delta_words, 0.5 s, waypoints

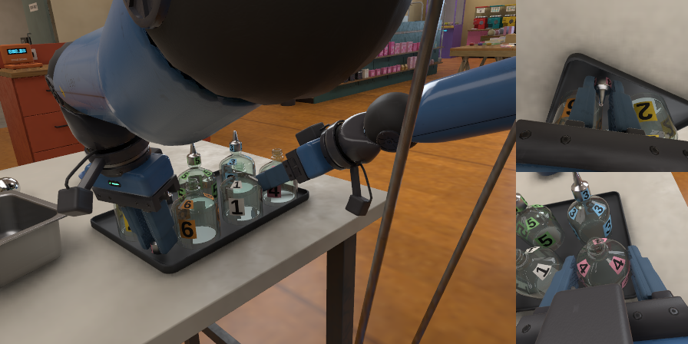R 24 231 619, -64 50 59, 67 0 74, 64. L -146 253 460, 12 97 23, -89 0 46, 21. Base. Camera 282, -2 34 94, 100 5 0

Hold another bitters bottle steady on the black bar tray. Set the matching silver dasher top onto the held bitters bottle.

R right 0 tipaway 0 close 10 L right 11 up 81 away 13 tipnear 8 ccw 33 tipright 4 close 21 B500500500
